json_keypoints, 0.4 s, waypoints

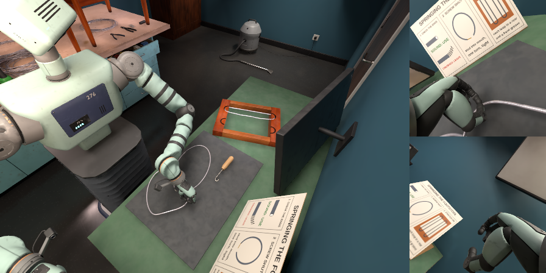R 485 -322 261, 69 18 -70, 67 18 72, 18, tips 14 18 91, 14 61 92, 5 37 62. L 483 47 26, 4 -17 -99, -97 -24 0, 0, tips 15 -32 92, 16 -43 93, 6 -37 54. Base. Camera 725 -188 834, -37 54 -76, 82 57 1
{"right": {"points": [401.4, -343.9, 344.9, 471.8, -325.2, 247.7, 497.5, -318.5, 275.1], "thumb": [13.7, 18.1, 90.5], "index": [14.1, 60.8, 91.7], "middle": [5.5, 36.9, 62.0]}, "left": {"points": [478.3, 67.5, 144.5, 473.1, 45.1, 26.3, 492.5, 49.8, 26.3], "thumb": [14.5, -32.1, 91.9], "index": [16.0, -43.1, 92.8], "middle": [5.6, -37.3, 53.7]}, "base": [0.0, 0.0, 0.000]}

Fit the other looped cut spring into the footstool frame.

{"right": {"points": [401.5, -344.0, 344.8, 471.8, -325.4, 247.5, 497.7, -318.6, 275.1], "thumb": [13.7, 18.3, 90.5], "index": [14.1, 60.7, 91.7], "middle": [5.5, 37.1, 61.4]}, "left": {"points": [478.4, 67.2, 152.1, 473.0, 44.9, 33.8, 492.9, 49.7, 33.8], "thumb": [18.5, -56.8, 71.5], "index": [21.6, -20.6, 70.6], "middle": [5.6, -38.0, 52.7]}, "base": [0.0, 0.1, 0.000]}
